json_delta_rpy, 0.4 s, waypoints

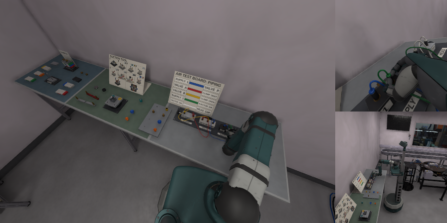R 605 -138 908, 83 33 -44, 38 -93 1, 2, tips 19 34 107, 19 56 110, 7 45 63. Base. Head 18 55. Camera 8 195 1799, 55 18 -82, 31 -95 0

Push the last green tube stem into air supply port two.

{"arm": {"position": {"x": 0.0, "y": 0.1, "z": 2.9}, "rotation": {"roll": 0.2, "pitch": 0.1, "yaw": 0.1}, "grip": 0.00, "thumb": {"thumb_x": 0.8, "thumb_y": 16.1, "thumb_z": -9.2}, "index": {"index_x": 3.3, "index_y": -15.5, "index_z": -12.3}, "middle": {"middle_x": 0.0, "middle_y": -1.0, "middle_z": 3.0}}}
